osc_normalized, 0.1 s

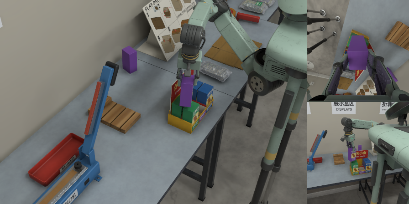R 469 218 1071, 9 -19 -98, 92 39 1, 45. Base. Camera -65 1349 2098, 38 -63 -68, -85 -53 1

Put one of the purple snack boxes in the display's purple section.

[-0.018, -0.091, 0.023, -0.001, 0.002, -0.110, 0.28, 0.000, 0.000, 0.000]
